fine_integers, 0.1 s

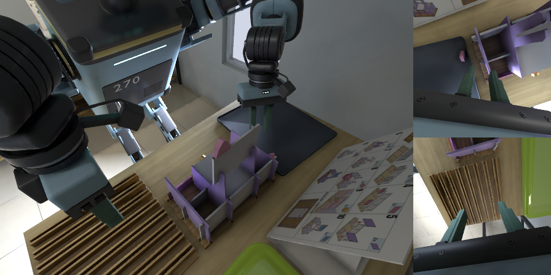R 532 -270 1038, 0 0 -100, 100 0 0, 60. L 529 125 926, 20 -12 -97, -53 -85 0, 27. Base. Camera 746 -237 1322, -53 43 -73, 66 75 -4
53226,-26964,103814,22189,22229,-48,6013,52906,12550,92649,29419,-8450,3459,2677,0,0,0

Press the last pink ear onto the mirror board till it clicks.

53246,-26949,103803,22195,22214,-74,6013,55027,16273,88518,30391,-5665,3135,2677,8,2,0
